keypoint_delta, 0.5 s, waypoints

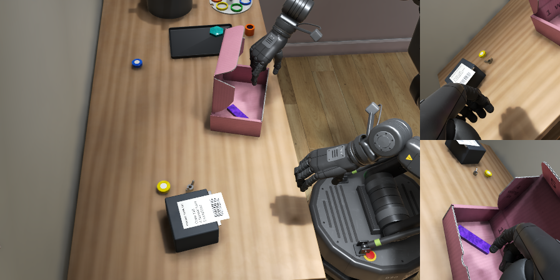R 169 924 986, 0 100 0, -81 0 -58, 45, tips 15 6 124, 15 87 125, 6 44 74, -10 40 66, -22 39 59. L 265 891 596, 0 100 1, 99 0 -14, 60, tips 15 -9 124, 21 -84 125, 4 -84 125, -13 -85 122, -27 -87 109. Base. Camera 1836, 0 78 63, 100 0 0

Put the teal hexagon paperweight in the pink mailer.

R525499648509500484493501514t500500500i500500500m500500500r500500500l501500499 L500500500505500500496500501t500500500i500500500m500500500r500500500l500500500 B500500500
